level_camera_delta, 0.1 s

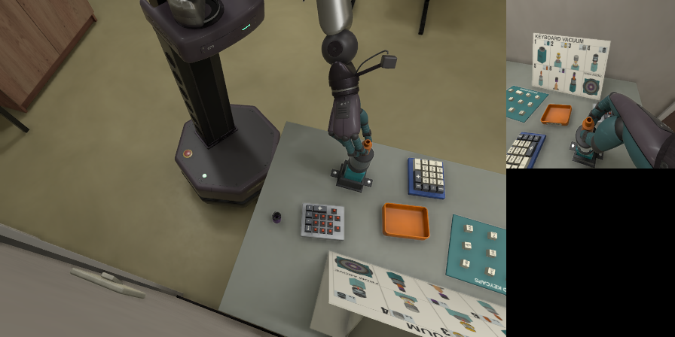R 221 698 396, 51 84 -20, -39 2 -92, 16, tips 17 30 124, 17 61 126, 5 60 125, -10 43 57, -22 42 51. Base. Camera 891, -6 89 44, 100 7 0

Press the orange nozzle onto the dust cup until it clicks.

R500512502500500500485t503538482i502477491m501485492r500500499l501499500 B500500500
